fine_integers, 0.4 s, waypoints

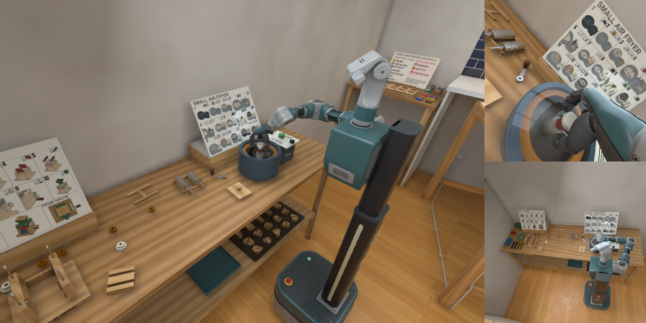R 474 62 157, -1 -5 -100, 99 17 -1, 61, tips 15 10 124, 23 86 125, 6 87 125, -10 41 63, -21 40 56. Base. Camera -233 949 815, 57 -61 -55, -71 -70 5
47391,6239,15689,20029,23808,-674,6137,1484,1002,12426,2338,8627,12479,649,8650,12523,-1009,4052,6285,-2140,3968,5588,0,0,0

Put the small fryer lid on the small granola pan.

47435,6180,17118,20034,23816,-671,5147,1490,1345,12402,2393,8086,12520,650,7867,12515,-1005,4039,6577,-2141,3969,5831,1,-1,0
